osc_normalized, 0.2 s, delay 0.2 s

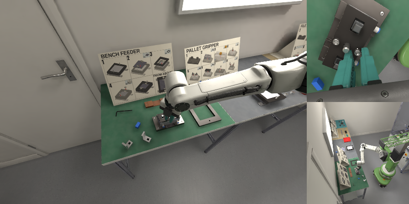R 766 -20 72, 0 0 -100, -83 -55 0, 15. Base. Head -22 50. Camera 513 167 569, 59 -23 -77, -37 -93 0

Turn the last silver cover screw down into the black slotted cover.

[-0.014, -0.012, 0.001, 0.000, 0.000, 0.488, 0.71, 0.000, 0.000, 0.000, 0.000, 0.000]
